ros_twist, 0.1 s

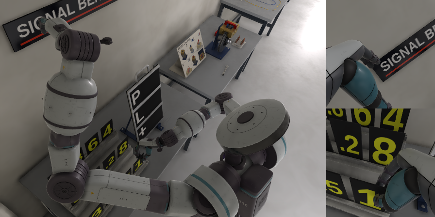R 514 92 139, -9 41 -91, 97 22 0, 12, tips 22 41 153, 30 73 155, 6 73 155. L 717 338 962, 49 0 -87, -87 0 -49, 119, tips 21 14 152, 30 -130 154, 6 -130 154. Camera -5 595 1511, 40 -50 -77, -68 -73 11

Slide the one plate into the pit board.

right_twist: {linear: {x: 0.001, y: 0.002, z: -0.005}, angular: {x: 0.00, y: 0.00, z: 0.00}}
right_gripper: {position: 0.004}
right_thumb: {thumb_x: 0.001, thumb_y: 0.022, thumb_z: 0.010}
right_index: {index_x: 0.000, index_y: -0.017, index_z: 0.001}
right_middle: {middle_x: 0.000, middle_y: -0.020, middle_z: 0.000}
left_twist: {linear: {x: 0.000, y: -0.001, z: 0.000}, angular: {x: 0.00, y: 0.00, z: 0.00}}
left_gripper: {position: 0.119}
left_thumb: {thumb_x: 0.000, thumb_y: 0.000, thumb_z: 0.000}
left_index: {index_x: 0.000, index_y: 0.000, index_z: 0.000}
left_middle: {middle_x: 0.000, middle_y: 0.000, middle_z: 0.000}
